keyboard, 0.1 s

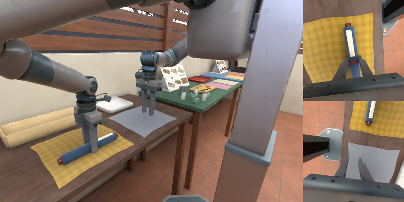R -5 321 753, 0 100 0, -76 0 65, 38. L -231 408 566, 0 100 0, 76 0 -65, 40. Base. Camera 430, 1 33 94, 100 -4 0

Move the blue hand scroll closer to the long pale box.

L> z18
